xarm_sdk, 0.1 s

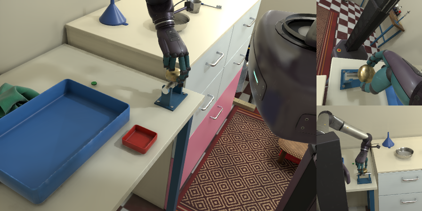R 304 -337 886, 0 0 -100, -64 77 0, 55, tips 15 12 124, 24 83 125, 6 82 125, -10 40 66, -21 39 59. Camera 247 475 1373, 10 -79 -61, -98 -18 7
arm.set_servo_cartesian([304.2, -337.2, 885.9, 179.9, 0.2, -140.0])
arm.set_gripper_position(488)
arm.move_thumb(15.4, 12.3, 124.0)
arm.move_index(23.6, 82.8, 125.2)
arm.move_middle(6.1, 82.0, 124.9)
arm.move_ring(-9.5, 40.0, 65.8)
arm.move_little(-21.0, 38.8, 59.4)

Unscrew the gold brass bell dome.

arm.set_servo_cartesian([304.4, -337.2, 885.5, 179.8, 0.1, -138.0])
arm.set_gripper_position(423)
arm.move_thumb(15.4, 13.9, 124.0)
arm.move_index(23.6, 78.4, 125.2)
arm.move_middle(6.1, 77.1, 125.1)
arm.move_ring(-9.6, 40.0, 65.4)
arm.move_little(-21.0, 39.7, 59.8)
